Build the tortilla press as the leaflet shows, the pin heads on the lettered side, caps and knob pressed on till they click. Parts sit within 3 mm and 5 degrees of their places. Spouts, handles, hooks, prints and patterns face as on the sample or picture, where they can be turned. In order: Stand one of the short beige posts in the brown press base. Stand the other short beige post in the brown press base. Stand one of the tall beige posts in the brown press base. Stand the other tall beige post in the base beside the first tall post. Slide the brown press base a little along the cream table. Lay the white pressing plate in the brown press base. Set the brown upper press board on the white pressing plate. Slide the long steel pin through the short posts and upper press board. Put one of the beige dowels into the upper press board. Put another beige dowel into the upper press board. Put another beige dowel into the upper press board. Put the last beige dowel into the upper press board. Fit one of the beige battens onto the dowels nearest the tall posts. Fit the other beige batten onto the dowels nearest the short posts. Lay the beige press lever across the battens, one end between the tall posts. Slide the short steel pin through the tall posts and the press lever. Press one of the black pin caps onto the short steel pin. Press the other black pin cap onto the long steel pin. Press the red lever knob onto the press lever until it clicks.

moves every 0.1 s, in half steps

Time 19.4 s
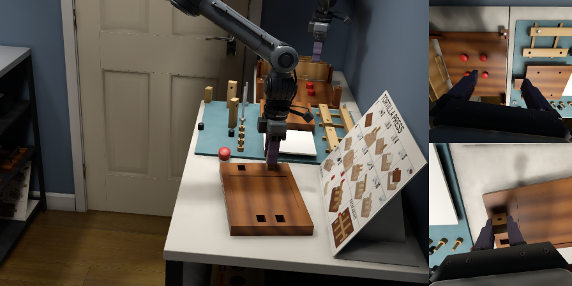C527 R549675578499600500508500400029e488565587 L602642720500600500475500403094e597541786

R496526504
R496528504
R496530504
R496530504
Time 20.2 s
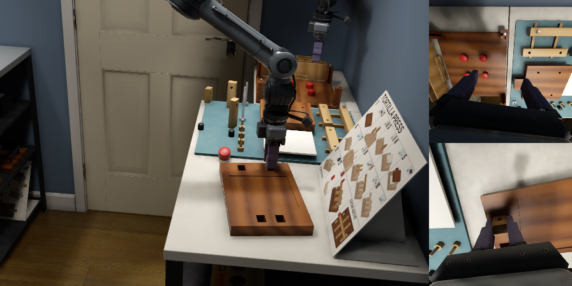C527 R549679578500600500508500400030e488567588 L603642720500600500475500403094e597541786

R489536511
R487540511
R498502504500500500500
hold
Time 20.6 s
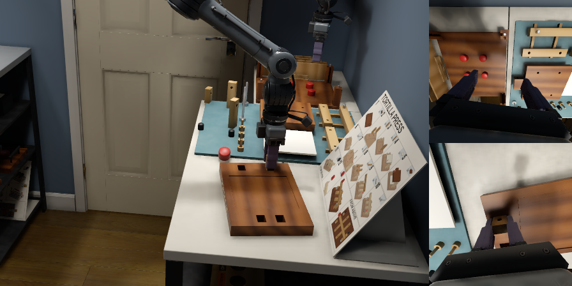C527 R549679578500600500508500400030e488567587 L603642720500600500475500403094e597542786

R500504502
hold
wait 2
R500500500
hold
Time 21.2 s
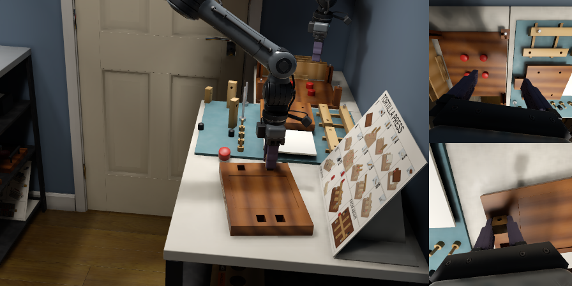C527 R548679578500600500508500400029e488567587 L602642720500600500475500403094e597541786

hold
hold
R500500500500500500515
hold
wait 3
